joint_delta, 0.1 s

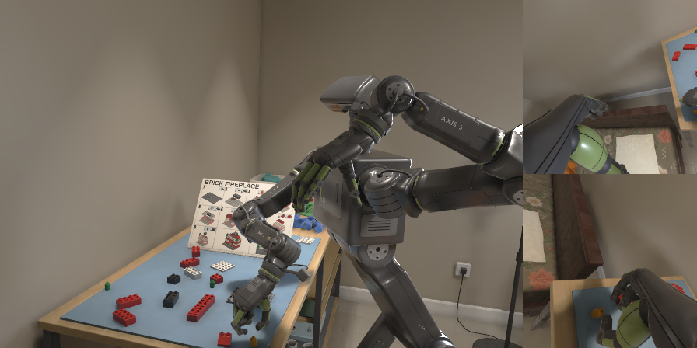R joints 58 -7 -93 94 21 -87 80, 364 180 841, 1 -1 -100, 94 35 1, 13, tips 18 27 107, 17 66 108, 6 44 74, -10 40 66, -21 39 59. L joints 59 119 -19 123 115 -80 21, 276 403 1228, 0 0 -100, -100 0 0, 96, tips 15 12 123, 21 -106 124, 4 -106 125, -13 -107 122, -28 -104 102. Torso joints 440. Base. Camera 567 1095 1410, -23 -96 -18, -97 23 3

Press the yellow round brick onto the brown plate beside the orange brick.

R461499506483464509484501t500500500i501499500m500500500r500500500l500500499 L498500503498501499500500 T499 B500500500
